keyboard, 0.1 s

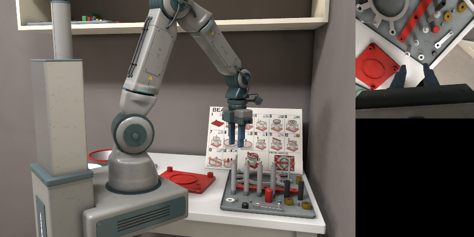R 203 290 1163, 0 100 -1, 49 -1 -87, 38. Base. Camera 495, 0 17 98, 100 0 0

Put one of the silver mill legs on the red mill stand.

> f9 w6
